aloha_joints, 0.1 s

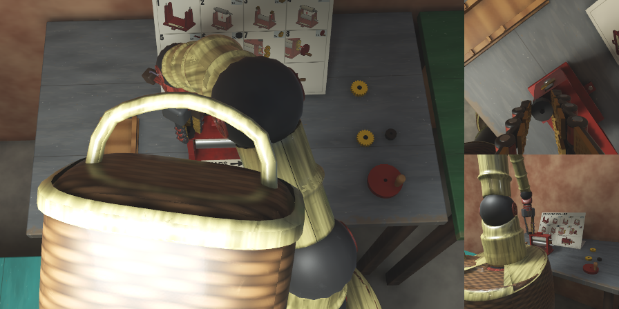R joints -13 8 28 108 1 35 148, 489 110 167, 0 0 -100, 71 -71 0, 25. Torso joints 252. Base. Camera -95 162 1414, 37 -10 -92, -25 -97 0
[-0.230, 0.144, 0.497, 1.892, 0.010, 0.607, 2.580, 0.19, 0.252, 0.000, 0.000, 0.000]

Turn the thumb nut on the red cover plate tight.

[-0.228, 0.143, 0.497, 1.889, 0.008, 0.611, 2.819, 0.27, 0.252, 0.000, 0.000, 0.000]
